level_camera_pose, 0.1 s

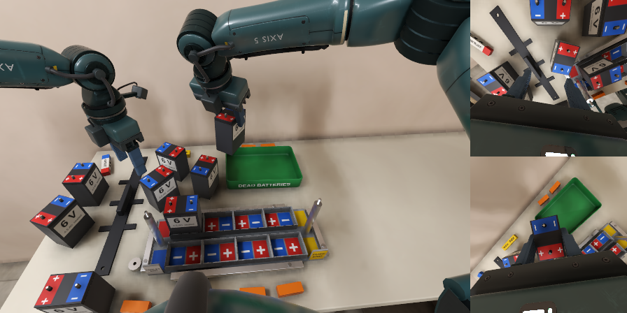R -12 272 442, 20 91 37, 87 1 -49, 47. L -238 331 348, 0 100 -1, 79 -1 -61, 67. Base. Head -10 42. Camera 485, 0 67 74, 100 0 0
R497568360520591537587501451047 L440583337500600499579499439067 B500500500 E500500

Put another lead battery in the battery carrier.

R507573348531591528567500426037 L441585337500600500579500439067
